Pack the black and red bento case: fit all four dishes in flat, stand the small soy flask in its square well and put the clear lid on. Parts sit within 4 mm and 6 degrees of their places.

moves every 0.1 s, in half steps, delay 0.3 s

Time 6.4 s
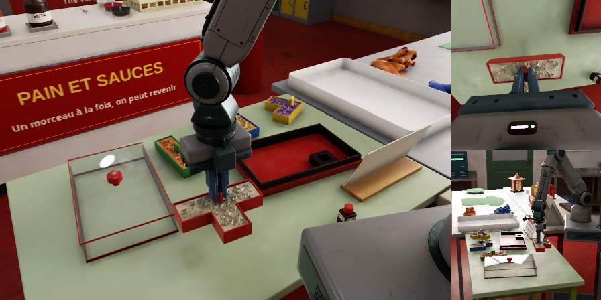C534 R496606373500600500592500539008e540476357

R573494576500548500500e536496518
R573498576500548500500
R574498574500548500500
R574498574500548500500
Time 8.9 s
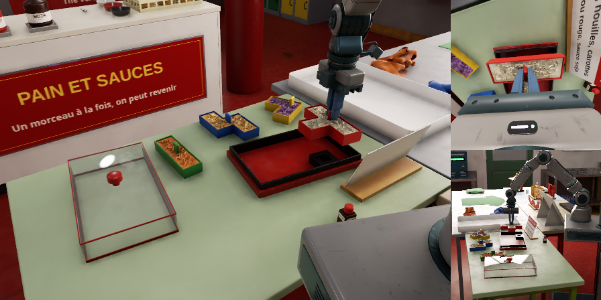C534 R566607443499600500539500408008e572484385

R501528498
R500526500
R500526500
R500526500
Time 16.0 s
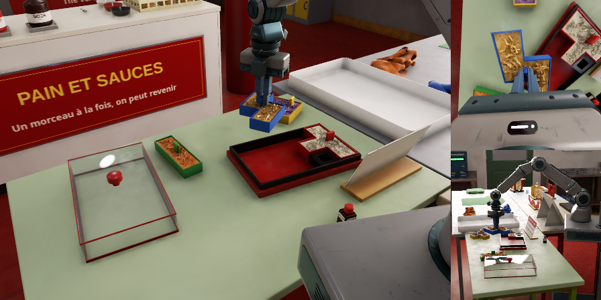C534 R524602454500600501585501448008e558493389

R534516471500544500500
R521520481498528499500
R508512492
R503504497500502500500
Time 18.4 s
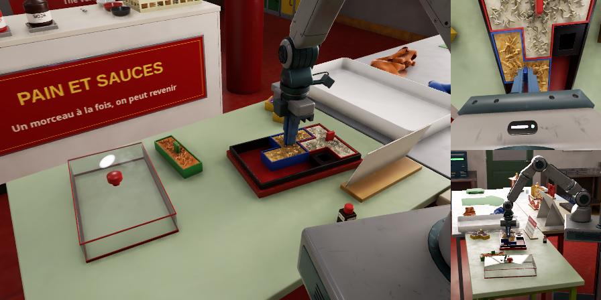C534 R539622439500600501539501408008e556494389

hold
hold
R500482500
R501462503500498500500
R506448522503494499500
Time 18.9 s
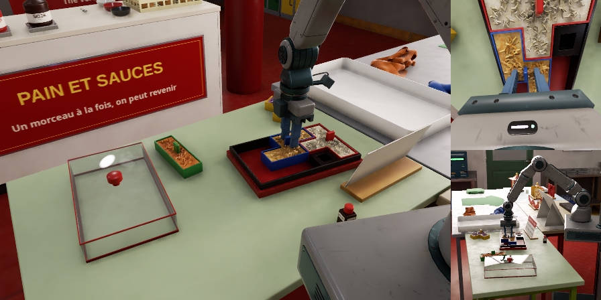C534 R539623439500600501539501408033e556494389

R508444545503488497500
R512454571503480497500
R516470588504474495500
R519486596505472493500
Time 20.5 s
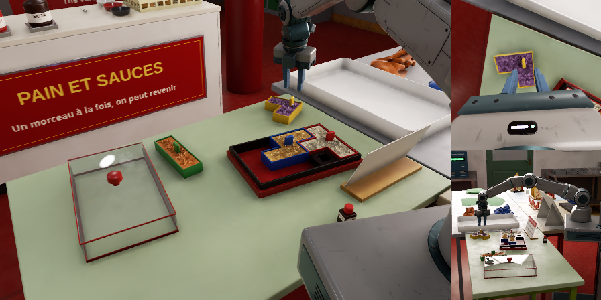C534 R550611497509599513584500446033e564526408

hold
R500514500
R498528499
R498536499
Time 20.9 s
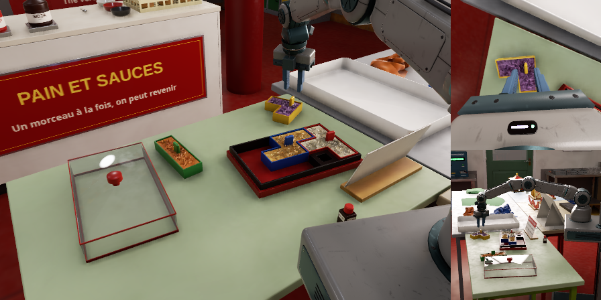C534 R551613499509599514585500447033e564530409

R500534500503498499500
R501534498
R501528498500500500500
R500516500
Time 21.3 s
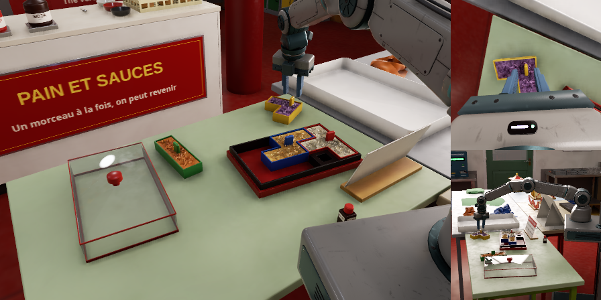C534 R550617499509599515585500447033e564533410

hold
hold
R500500500500500500467
hold
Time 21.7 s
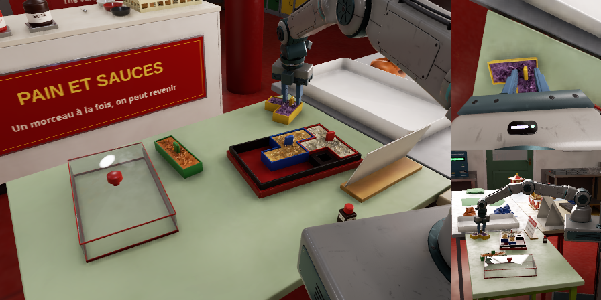C534 R550624499509598515585500447033e563536410

hold
hold
R500496500
R501480498
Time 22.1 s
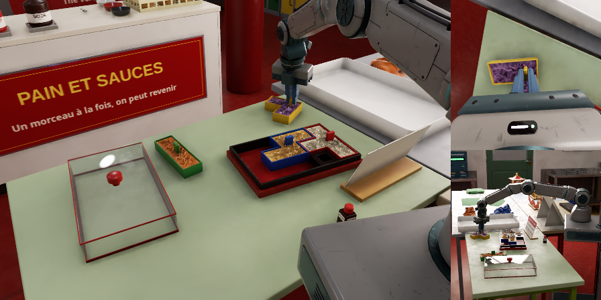C534 R550624499509598515585500447008e563536410

R497460497500496500500
R489436484498482499500
R482422470494468499500e512424483
R472428455492452499500
R468446444490438498500
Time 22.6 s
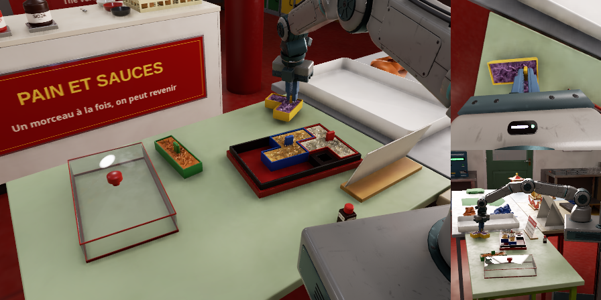C534 R550621499509598515585500448008e563532410

R463464440489434500500
R463474440491434500500
R465484441491432500500
R463488440493432501500
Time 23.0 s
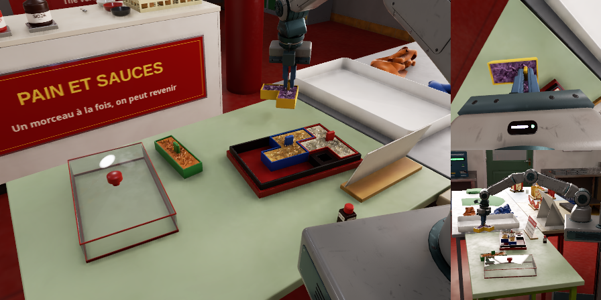C534 R545605490506599513598497481008e565515405

R463494440495434502500
R464496438495434502500
R463496440494432504500
R465498441496432505500
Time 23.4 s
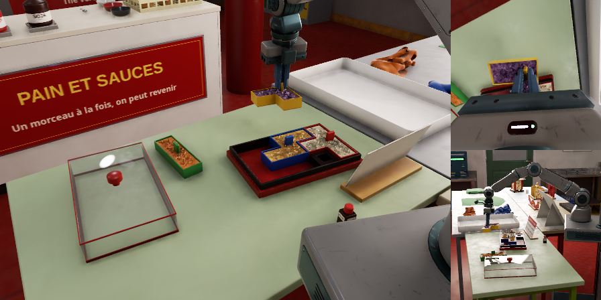C534 R537602477501600508595497532008e568505400

R465498441498434505500
R464498438498434505500
R464500438498434505500e521492496
R463500440499432506500
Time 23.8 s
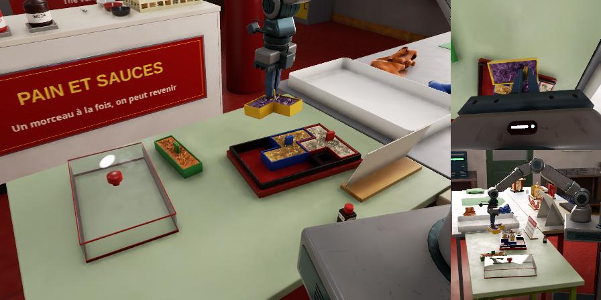C534 R529601464495600504566500575008e572499397

R465502441500432509500
R465504441500434509500
R466508443500438509500
R468512449503444508500
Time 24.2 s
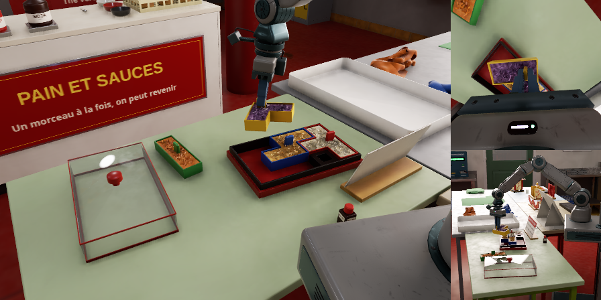C534 R521602450491600499521503598008e576496396

R476516461503456508500
R483516473500472504500
R495510487499488502500
R498504495500496500500
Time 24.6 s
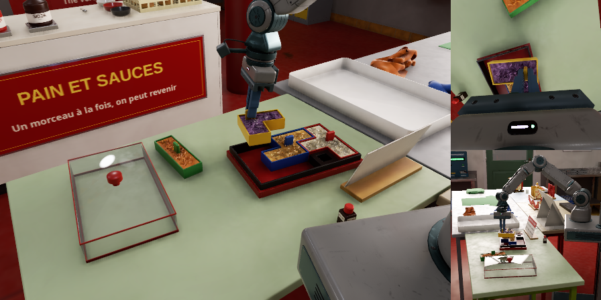C534 R513604438486599495473501596008e578496396

hold
hold
R501514503
R504530502502500501500
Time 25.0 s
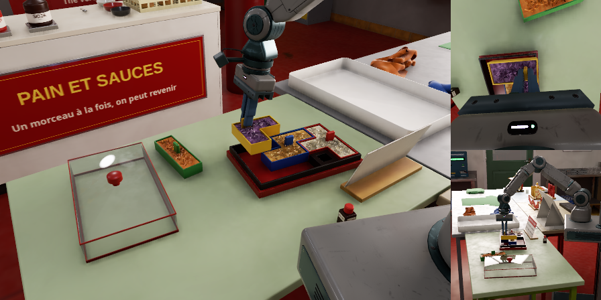C534 R511606434485599494461500592008e579497397

R502534501
R502530501
R500530500
R500528500
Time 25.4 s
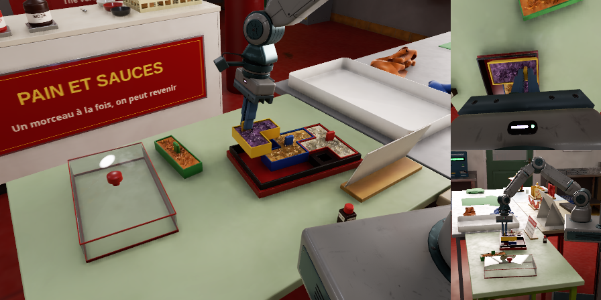C534 R511610435485599494461500592008e578499398

R500526500
R503526499
R500526500
R500522500
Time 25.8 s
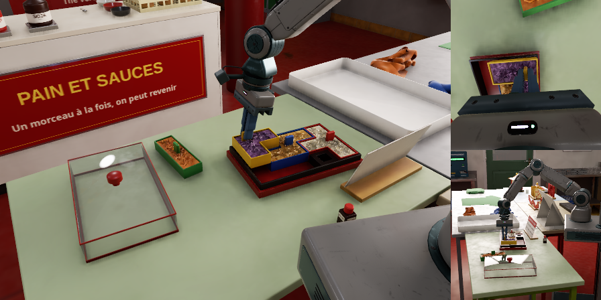C534 R511616435485599494460499592008e577503400

R500514500
hold
hold
R501500498500500500525
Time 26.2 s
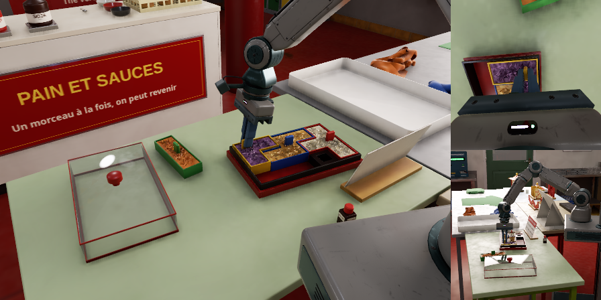C534 R511622435485599494460499592008e576506402

hold
R500500500
hold
hold
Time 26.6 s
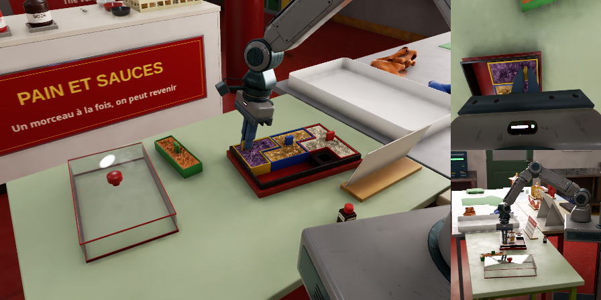C534 R512623435485599494461499592016e576506402

hold
R500478500
R496456500500504500500
R476442500499522497500
R451440502494542493500
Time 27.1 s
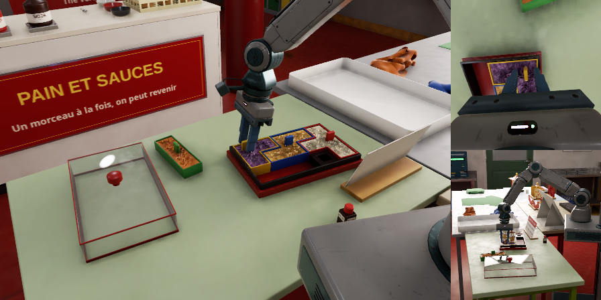C534 R511623435485599494460499592033e575506402

R429456503494558489500
R422476503494568489500e419500482
R419488501494572489500e415512484
R420496502497572488500e411520483
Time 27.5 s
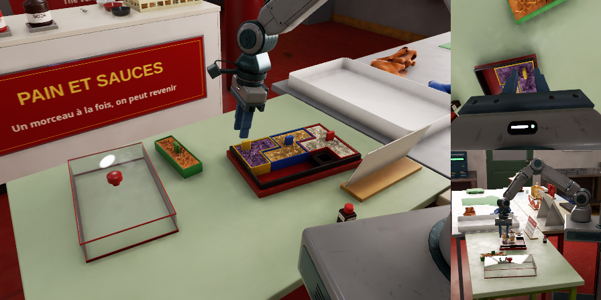C534 R506611435486599495476501597033e571500398

R418502503499570488500e410526480
R420506504500570491500
R424510504500570491500
R429514502501564492500
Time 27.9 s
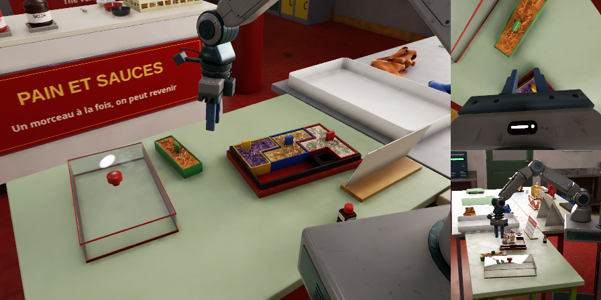C534 R488607435492600497529505595033e553502394

R445520500501548494500
R467524501502532496500
R488516503
R496504500500504500500
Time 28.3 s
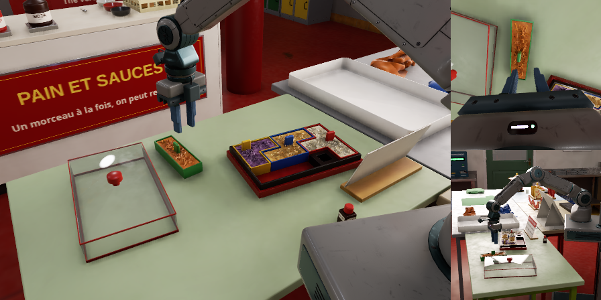C534 R471609436498600499573502568033e534511389

R500498500
hold
R502502501
R502514501
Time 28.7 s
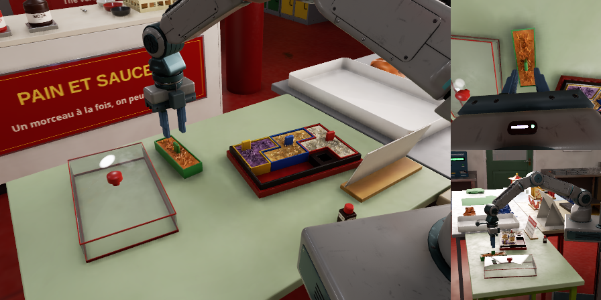C534 R467613436500600500582500557033e529516388

R500530500
R500538500
R500538500
R500534500502500501500
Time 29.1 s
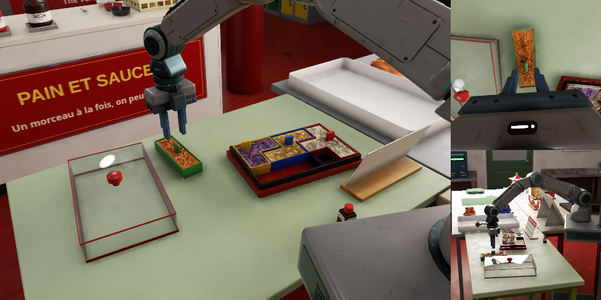C534 R467615436500600500582500557033e529516388

R500530500
R500518500
hold
hold
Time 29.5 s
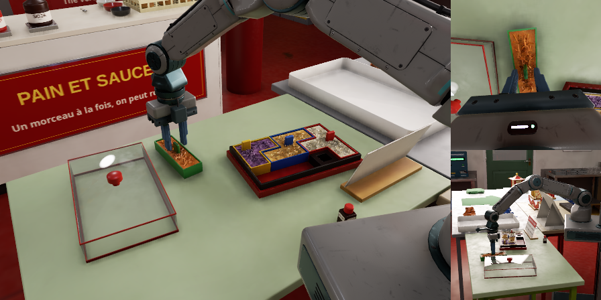C534 R467623436500600500582500557033e528521389

R503500499500500500468
hold
hold
R500498500
R500496500
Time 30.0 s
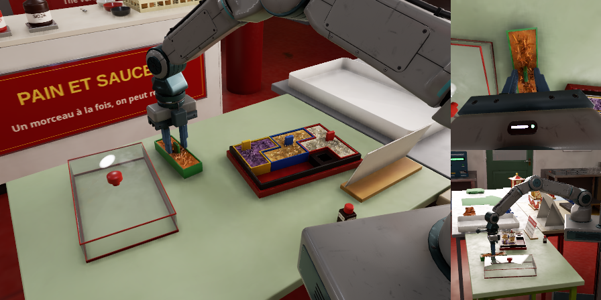C534 R467624436500600500582500557031e527522390

R500480500500498500500
R503460499500496500500
R515436496500490500500
R533424490500482500500
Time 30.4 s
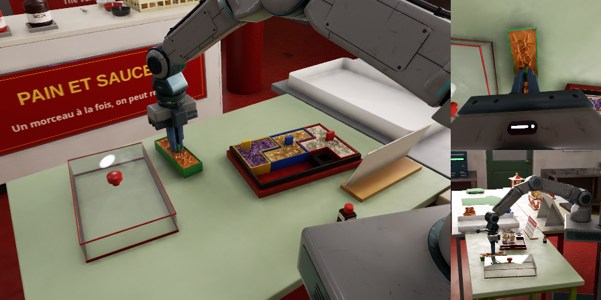C534 R467624436500600500582500557008e527522390

R556426483500470500500
R574440476500458500500
R586458473498450499500
R594474471498446499500
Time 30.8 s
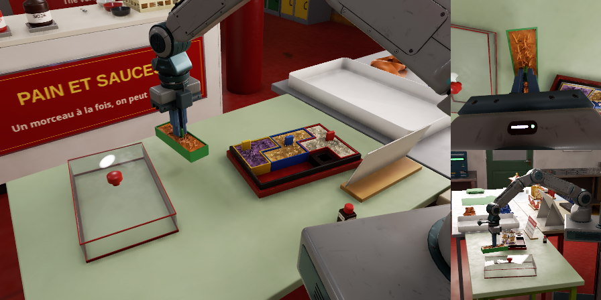C534 R472610435500600501575500566008e532512388

R596486470498444499500
R597492469500444500500e577454495
R597496468500444500500e577460495
R599498469498444499500
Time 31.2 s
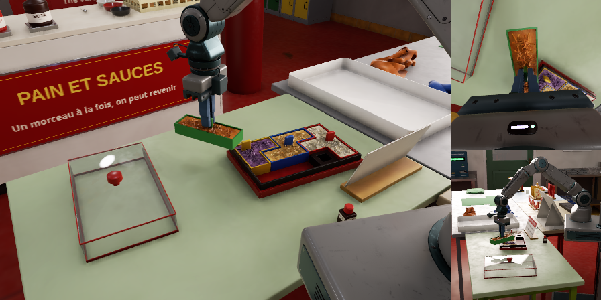C534 R491602429500600500545500589008e547495386

R597500468498444499500
R595504468500446500500
R592508471500448500500
R584512474498452499500
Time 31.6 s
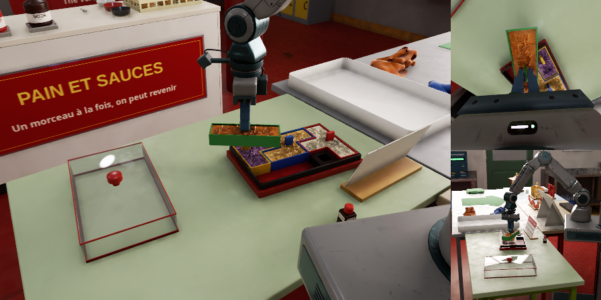C534 R513602422500600500504500600008e564485385

R560518483498464499500
R535520489500480500500
R516512494501492498500
hold
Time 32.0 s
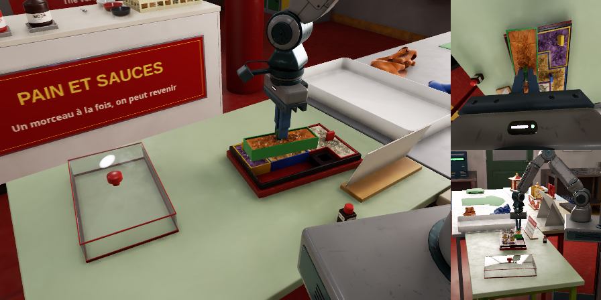C534 R530604416500600500470500595008e578480382

R500498500500500500500
hold
R500502500
R498516499
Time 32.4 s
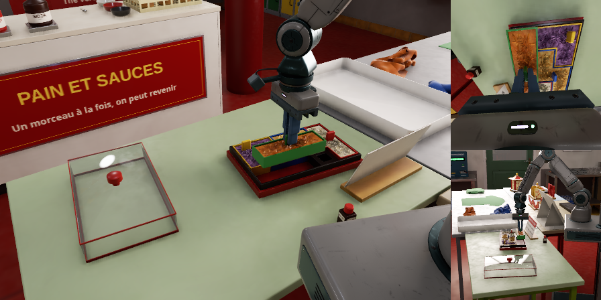C534 R535607415501600500461500592008e580480382

R497530501
R497534501502500501500
R500532500502500501500
R501528498
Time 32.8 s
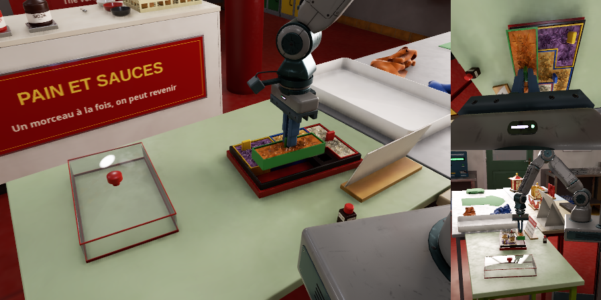C534 R535609415501600500461500592008e579481383

R500528500
R500528500
R500526500
R500524500
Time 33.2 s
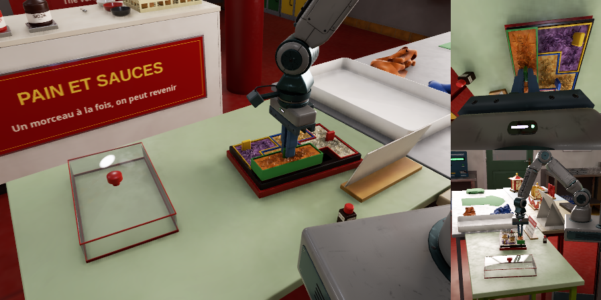C534 R534616415500600501461500592008e576485387

R500522500
R501514498
hold
hold
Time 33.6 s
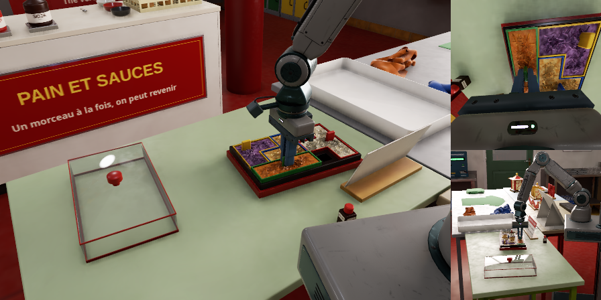C534 R534622415500600501461500592008e574489390

hold
R500502500500500500525
hold
hold
hold
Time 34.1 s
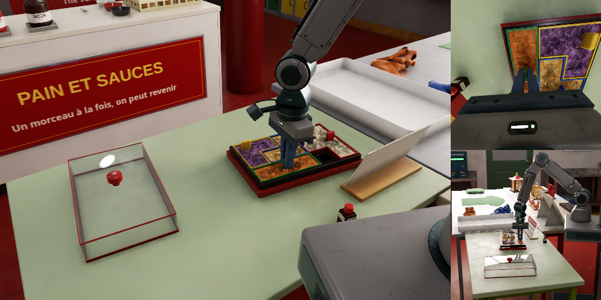C534 R534623415500600501461499592008e573489390

hold
hold
R500480500
R503458497500502500500
R517440477500510496500
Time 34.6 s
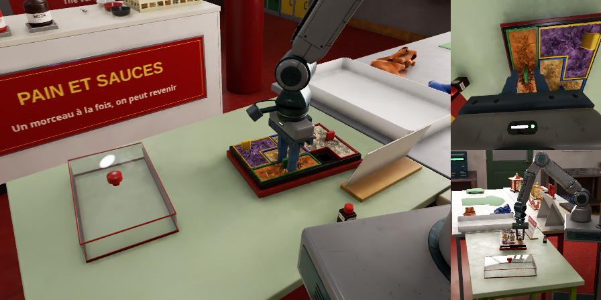C534 R534623415500600501461499592033e573490390

R529434454498520490503
R543448432498530486500
R555470415497538481503
R560488408498542479500
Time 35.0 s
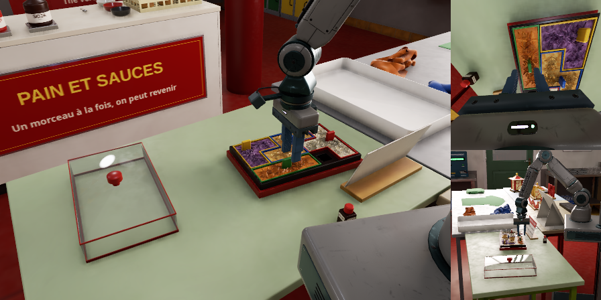C534 R536615413502600501464500593033e575484385

R561498407501542478500
R557506409503540479500e472482464
R554512417504536482500
R539520441502526486500
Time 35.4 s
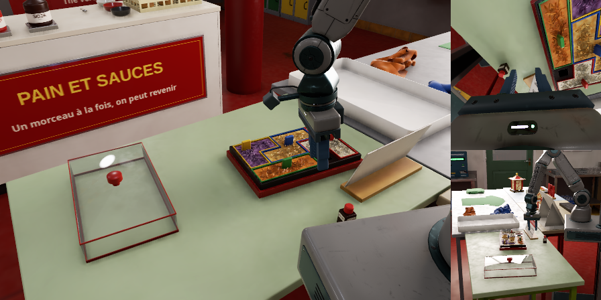C534 R549608393515599497495504600038e573473372

R522524464500516489503
R509516484
R504506495
hold
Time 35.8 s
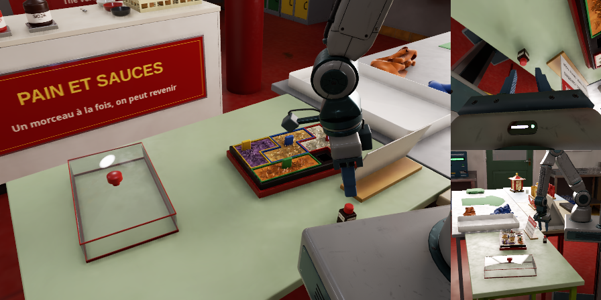C534 R558611378526596495518500598038e566470366

R500500500
hold
hold
R500512500
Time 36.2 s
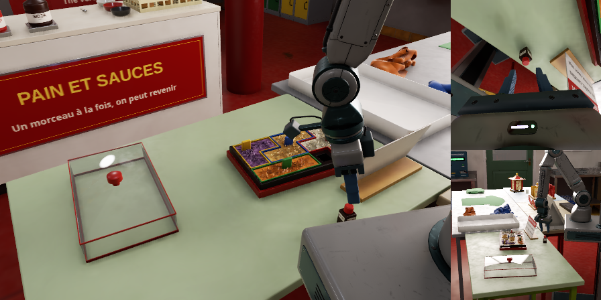C534 R559612377527596494520500598041e564472367

R499526502
R499532502502500501500
R500534500
R501530498
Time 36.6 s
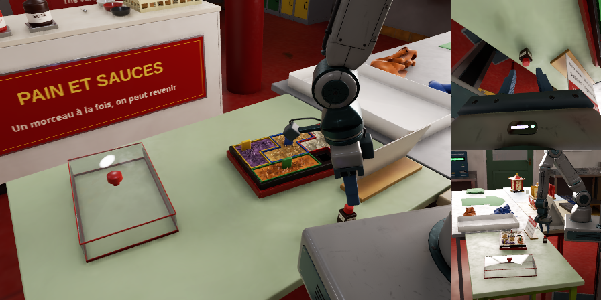C534 R559614376527596494520500598041e563472368

R500524500
R500514500
hold
hold
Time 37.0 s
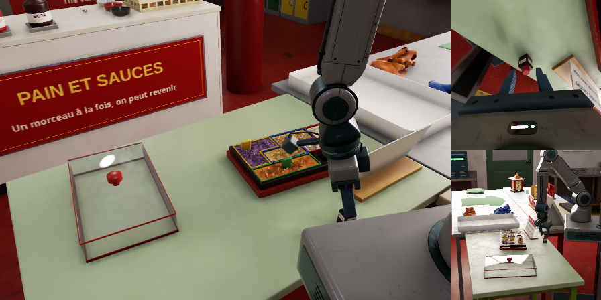C534 R559621377527596495520500598041e556478373

hold
R500500500500500500460
hold
hold
hold
